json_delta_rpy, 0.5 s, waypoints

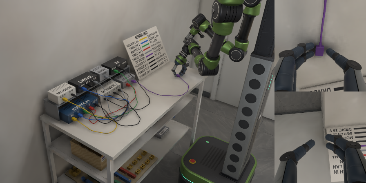R 497 -278 970, 44 0 -90, -1 100 0, 25, tips 0 -21 146, 12 20 146, -12 21 147. L 436 -57 803, 7 -4 -100, 48 88 0, 29, tips 0 23 146, 12 -23 147, -12 -22 147. Base. Camera -380 1651 1764, 49 -71 -51, -81 -58 3

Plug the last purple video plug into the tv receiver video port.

{"right": {"position": {"x": -0.2, "y": 0.0, "z": 0.1}, "rotation": {"roll": -0.1, "pitch": 0.0, "yaw": 0.0}, "thumb": {"thumb_x": 0.0, "thumb_y": 0.3, "thumb_z": 0.1}, "index": {"index_x": 0.0, "index_y": 0.1, "index_z": 0.1}, "middle": {"middle_x": 0.0, "middle_y": -0.3, "middle_z": -0.1}}, "left": {"position": {"x": 0.0, "y": -0.1, "z": -8.0}, "rotation": {"roll": 0.0, "pitch": -0.1, "yaw": 0.0}, "grip": 0.02, "thumb": {"thumb_x": 0.0, "thumb_y": -6.9, "thumb_z": -0.3}, "index": {"index_x": 0.0, "index_y": 9.3, "index_z": -0.2}, "middle": {"middle_x": 0.0, "middle_y": 5.8, "middle_z": -0.3}}}
